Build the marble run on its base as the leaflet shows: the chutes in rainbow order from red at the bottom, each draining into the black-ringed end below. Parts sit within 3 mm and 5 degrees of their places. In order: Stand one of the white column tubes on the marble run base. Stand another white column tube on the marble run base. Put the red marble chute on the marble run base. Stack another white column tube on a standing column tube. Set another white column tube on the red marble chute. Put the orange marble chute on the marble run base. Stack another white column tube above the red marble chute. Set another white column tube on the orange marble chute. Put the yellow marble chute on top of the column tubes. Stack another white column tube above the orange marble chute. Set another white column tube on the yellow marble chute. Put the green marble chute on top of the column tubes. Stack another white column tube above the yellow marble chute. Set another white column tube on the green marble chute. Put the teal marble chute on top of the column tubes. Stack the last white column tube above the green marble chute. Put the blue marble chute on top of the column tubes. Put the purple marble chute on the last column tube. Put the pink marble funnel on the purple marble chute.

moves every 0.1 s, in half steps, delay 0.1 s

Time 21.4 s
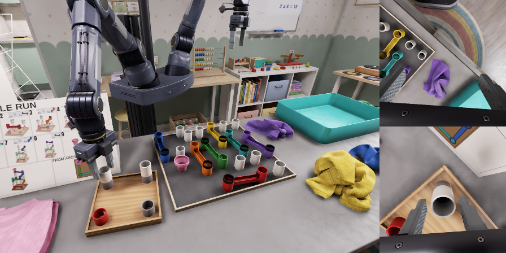C530 R431608368500600500539500592048e430492416 L554532498500600500555500583110e523461562

R568450499499490497500
R594486500499482496500
R606506500498480493500
R609510499498480493500
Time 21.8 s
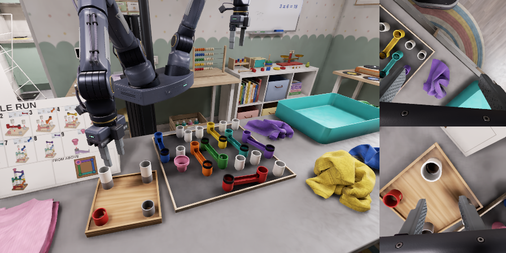C530 R444597369502600499532500595045e434486421 L554532498500600500555500583110e523461562

R610512501498480493500
R608512501498480493500
R608510501499480491500
R610510501499480491500
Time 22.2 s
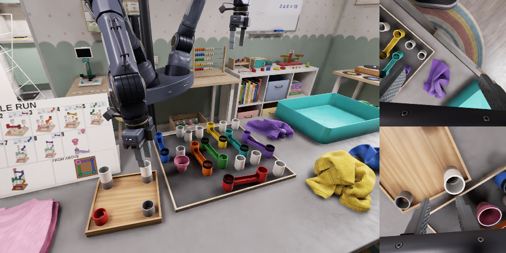C530 R468599369508600499517500599038e442489418 L554532498500600500555500583110e523461562

R606510500498480493500
R608512501498480493500
R608512501501480492500
R611512499501480492500
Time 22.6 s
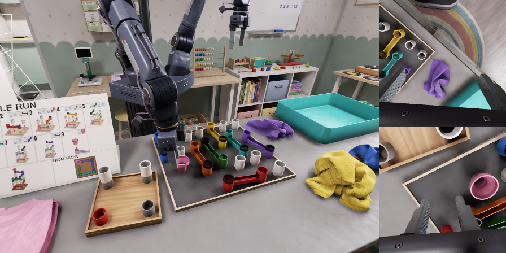C530 R494601371515599500499500600038e454498415 L554532498500600500555500583110e523461562

R611510499501480492500
R611510499500480494500
R609512499500482494500
R609512499501480492500
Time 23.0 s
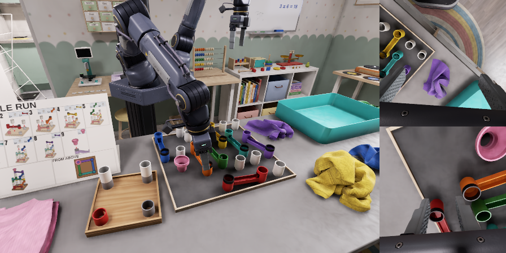C530 R515603371519598503486500599038e462506414 L554532498500600500555500583110e523461563

R611512497501480492500
R608514494501482492500
R579522492500488494500
R548530490499494497500
